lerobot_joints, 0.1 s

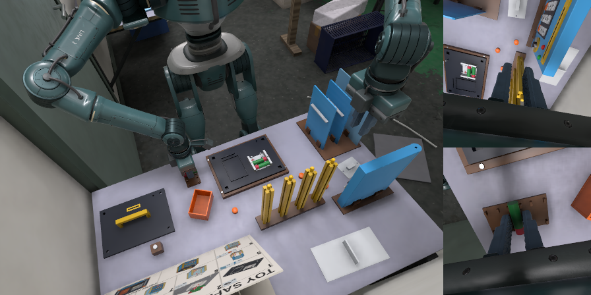R joints 79 45 -124 107 -115 53 -17, 366 -217 20, 1 0 -100, 100 0 1, 18. L joints 103 28 -109 69 105 -81 130, 575 189 277, 1 -1 -100, 100 4 1, 18. Torso joints 473. Base. Camera 843 -202 768, -57 13 -81, 35 93 -10
{"right_j1.pos": 79.1, "right_j2.pos": 45.0, "right_j3.pos": -124.3, "right_j4.pos": 107.2, "right_j5.pos": -114.8, "right_j6.pos": 53.4, "right_j7.pos": -16.9, "right_grip.pos": 16, "left_j1.pos": 102.5, "left_j2.pos": 28.0, "left_j3.pos": -109.4, "left_j4.pos": 68.9, "left_j5.pos": 105.3, "left_j6.pos": -81.3, "left_j7.pos": 130.4, "left_grip.pos": 16, "t1.pos": 472.6, "forward.pos": 0.0, "left.pos": 0.0, "turn_left.pos": 0.0}

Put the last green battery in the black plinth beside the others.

{"right_j1.pos": 79.1, "right_j2.pos": 45.0, "right_j3.pos": -124.3, "right_j4.pos": 107.2, "right_j5.pos": -114.7, "right_j6.pos": 53.4, "right_j7.pos": -16.9, "right_grip.pos": 8, "left_j1.pos": 102.5, "left_j2.pos": 28.0, "left_j3.pos": -109.4, "left_j4.pos": 68.9, "left_j5.pos": 105.3, "left_j6.pos": -81.3, "left_j7.pos": 130.4, "left_grip.pos": 16, "t1.pos": 472.6, "forward.pos": 0.0, "left.pos": 0.0, "turn_left.pos": 0.0}
